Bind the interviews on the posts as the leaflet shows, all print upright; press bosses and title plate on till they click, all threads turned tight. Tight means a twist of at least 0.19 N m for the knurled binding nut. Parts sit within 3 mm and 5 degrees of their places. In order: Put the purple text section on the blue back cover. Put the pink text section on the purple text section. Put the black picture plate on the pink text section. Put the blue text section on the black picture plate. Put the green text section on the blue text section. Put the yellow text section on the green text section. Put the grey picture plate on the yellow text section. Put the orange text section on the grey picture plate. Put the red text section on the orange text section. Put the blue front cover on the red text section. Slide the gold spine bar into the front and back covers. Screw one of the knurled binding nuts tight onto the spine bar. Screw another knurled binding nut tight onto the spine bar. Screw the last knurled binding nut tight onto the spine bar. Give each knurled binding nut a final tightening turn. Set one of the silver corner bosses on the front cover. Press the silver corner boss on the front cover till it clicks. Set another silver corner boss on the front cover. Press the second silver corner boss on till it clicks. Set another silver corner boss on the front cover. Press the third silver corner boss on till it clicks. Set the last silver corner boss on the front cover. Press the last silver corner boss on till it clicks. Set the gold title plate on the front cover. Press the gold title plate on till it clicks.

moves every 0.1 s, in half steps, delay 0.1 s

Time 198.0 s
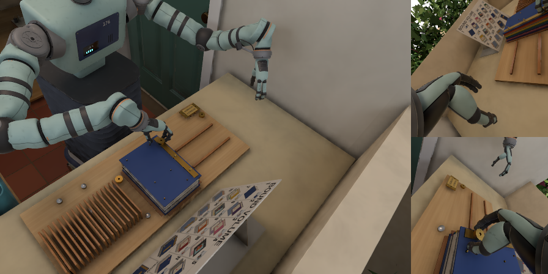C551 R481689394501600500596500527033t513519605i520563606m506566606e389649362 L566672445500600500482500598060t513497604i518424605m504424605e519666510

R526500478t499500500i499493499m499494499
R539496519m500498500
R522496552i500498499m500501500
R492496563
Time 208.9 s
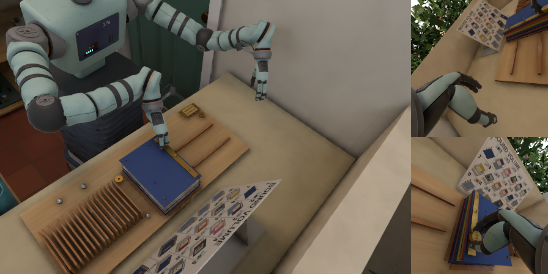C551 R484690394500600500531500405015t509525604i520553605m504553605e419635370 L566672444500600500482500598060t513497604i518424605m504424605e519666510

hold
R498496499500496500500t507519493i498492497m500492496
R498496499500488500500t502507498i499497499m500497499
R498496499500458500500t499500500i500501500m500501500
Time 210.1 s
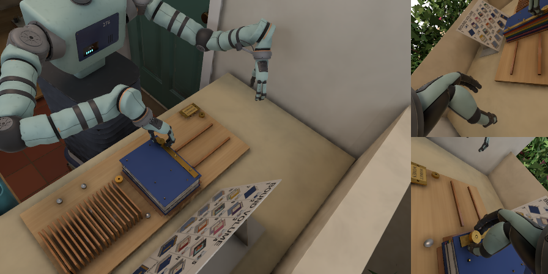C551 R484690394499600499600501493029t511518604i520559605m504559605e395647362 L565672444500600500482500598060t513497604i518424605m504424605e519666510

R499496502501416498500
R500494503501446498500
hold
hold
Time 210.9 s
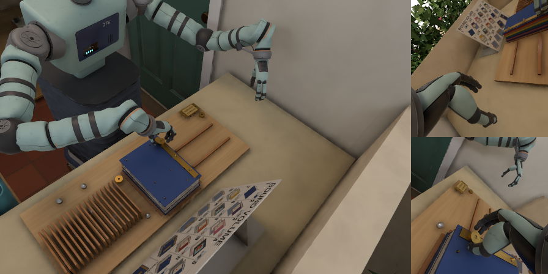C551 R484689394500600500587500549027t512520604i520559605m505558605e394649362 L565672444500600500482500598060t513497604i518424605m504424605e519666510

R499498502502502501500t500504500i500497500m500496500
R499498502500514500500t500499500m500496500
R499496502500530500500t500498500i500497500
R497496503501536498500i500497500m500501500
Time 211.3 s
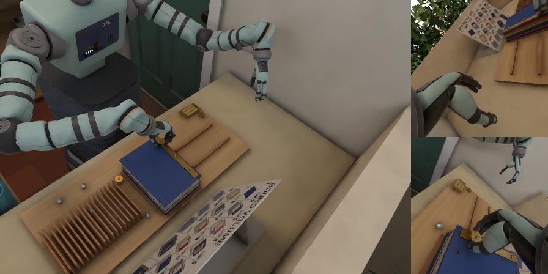C551 R484690394500600500591500542021t512521604i520556605m505555605e394649362 L565672444500600500482500598060t513497604i518424605m504424605e519666510

R499496502500534500500m500501500
R499496502500524500500t501505499i499500500m500497499
R499496502498516499500t502515497i499496499m500492498
R497498500498510499500t503524492i499491497m499488495
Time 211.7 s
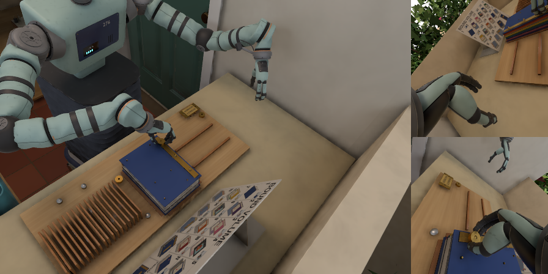C551 R484689394500600500598500521020t512521604i519554605m505553605e393647362 L565672444500600500482500598060t513497604i518424605m504424605e519666510

R499498502500510500500t503524491i499490496m499489495
R500498503500510500500t503524491i499489496m499488495
R500496503500510500500t503523492
R500496503500510500500
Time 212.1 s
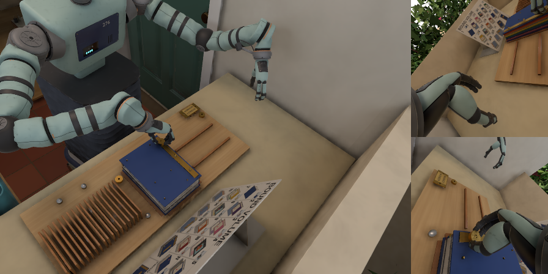C551 R484689394500600500599500513016t511524604i520553604m505551604e393646362 L565672444500600500482500598060t513497604i518424605m504424605e519666510

R500496503500510500500
R497496503500510500500
R499496502500510500500t506524491
R499496502500510500500
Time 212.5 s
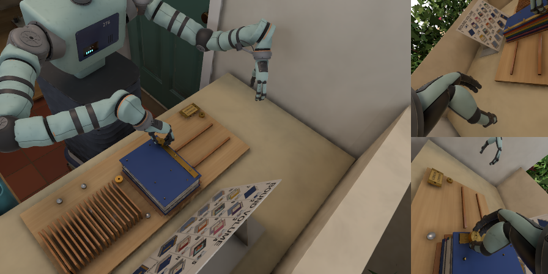C551 R484689394500600500600500506015t510524604i520552604m505551605e393646362 L565672444500600500482500598060t513497604i518424605m504424605e519666510

R499496502500510500500
R500498503500510500500
R500496503500512500500
R499496502500512500500
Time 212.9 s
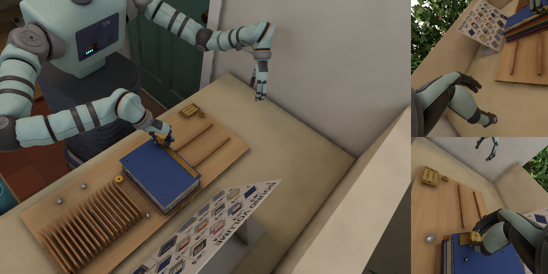C551 R484689394500600500600500498015t510524604i520552604m505551605e394646362 L565672444500600500482500598060t513497604i518424605m504424605e519666510

R499498502500510500500
Rt508524491
hold
hold
R499496502498508499500t510524491
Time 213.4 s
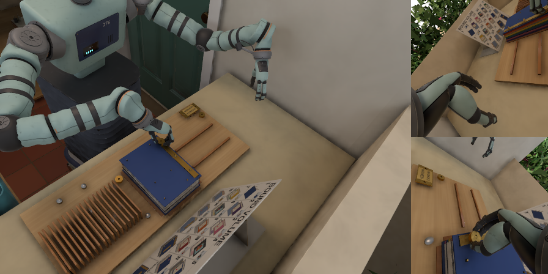C551 R484689394500600500600500493015t509524604i520552604m505552605e394646362 L565672444500600500482500598060t513497604i518424605m504424605e519666510

R499496502498514499500
R499496502500514500500
R500496503500514500500
R500496503500514500500
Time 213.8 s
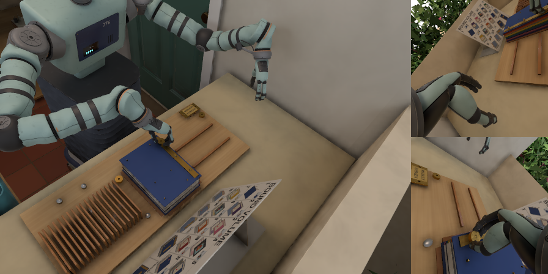C551 R484689394500600500599500486015t510524604i521552604m505551605e395646362 L565672444500600500482500598060t513497604i518424605m504424605e519666510

R499496502500514500500
R500496503500514500500
R500496503500514500500
R499496504500510500500t510525490
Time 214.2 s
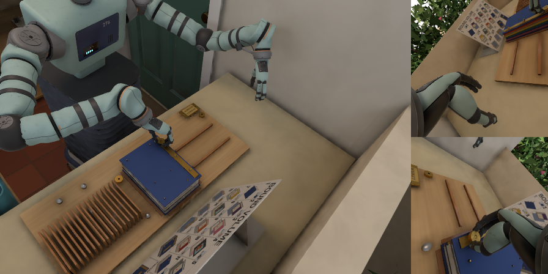C551 R484689394500600500597500475016t510523604i521552604m505551605e396645362 L565672444500600500482500598060t513497604i518424605m504424605e519666510

hold
hold
R500496503500508500500
R500496503500518500500
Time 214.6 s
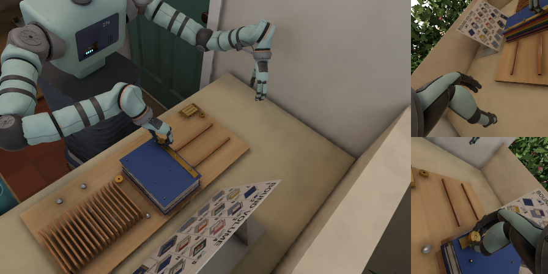C551 R484689394500600500596500471015t511524604i521552604m505551605e397645362 L565672444500600500482500598060t513497604i518424605m504424605e519666510

R500496503500522500500
R500496503500522500500
R500496503500520500500t511525490i497490496m500488494
R500496503500520500500
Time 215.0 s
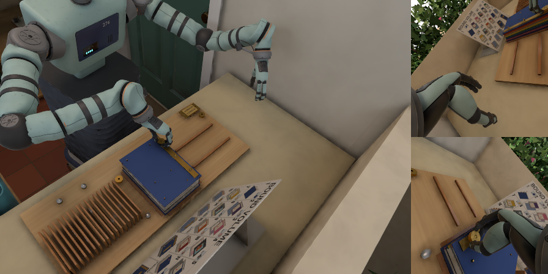C551 R484689394500600500591500458016t511524604i521552604m505551605e400645363 L565672444500600500482500598060t513497604i518424605m504424605e519666510

R500496503500522500500
R500496503498520499500
R501496506498512499500
R501496506500506500500
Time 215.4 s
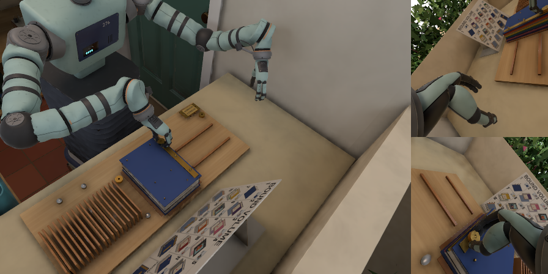C551 R484689394500600500584500445016t512523604i519552604m506551605e402644364 L565672444500600500482500598060t513497604i518424605m504424605e519666510

hold
hold
R502496504500510500500
R501496506500518500500
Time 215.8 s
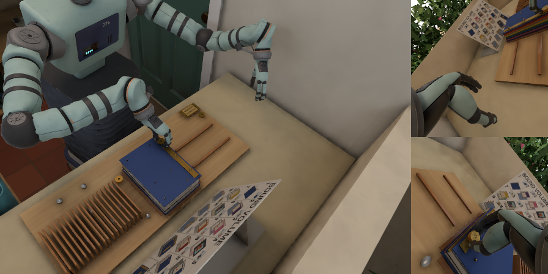C551 R484689394500600500582500443016t512523604i519552604m506551605e403644364 L565672444500600500482500598060t513497604i518424605m504424605e519666510

R501496506500520500500
R502496504500520500500
R502496504500522500500
R502496504500522500500
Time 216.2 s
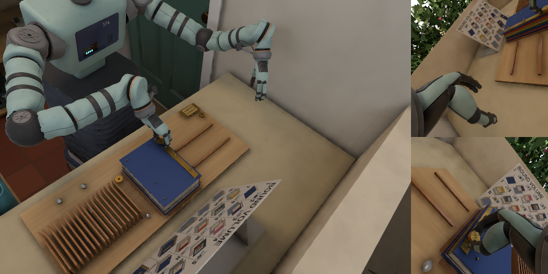C551 R484689394500600500574500433016t512523604i519552604m506551605e406643365 L565672444500600500482500598060t513497604i518424605m504424605e519666510

R502496504500522500500
R502496504500520500500
R502496504500512500500
hold
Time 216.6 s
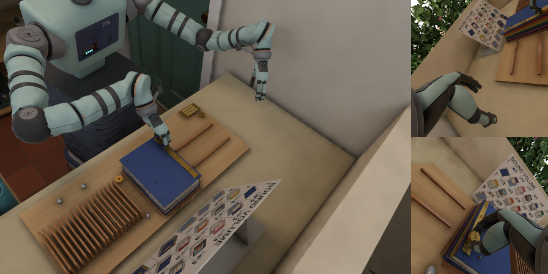C551 R484689394500600500563500422016t512523604i519552604m506551605e410641366 L565672444500600500482500598060t513497604i518424605m504424605e519666510

hold
Rt508520494i499492498m499491496
R500496503500498500500t503507499i500497500m499497499
Rt500499500i500501500m500501500
Rt500499500i500501500m500501500
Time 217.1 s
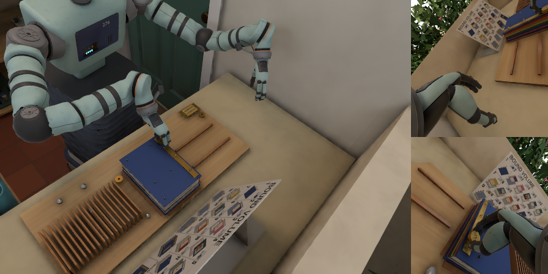C551 R484689394500600500562500422017t512523604i520553605m506552605e410641366 L565672444500600500482500598060t513497604i518424605m504424605e519666510

Rt501499500i500502500m501502500
Rt501498500i500503500m500502500
Rt502496500i500505500m500506500
Ri500505500m499507500
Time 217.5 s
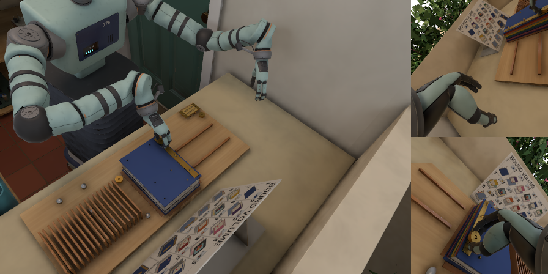C551 R484689394500600500562500422022t511520604i520555605m506554605e410641366 L566672444500600500482500598060t513497604i518424605m504424605e519666510

Rt501498500i500503500m499505500
Rt501500500
R499494502t500499500i500503500m500502500
R502480507500496500500
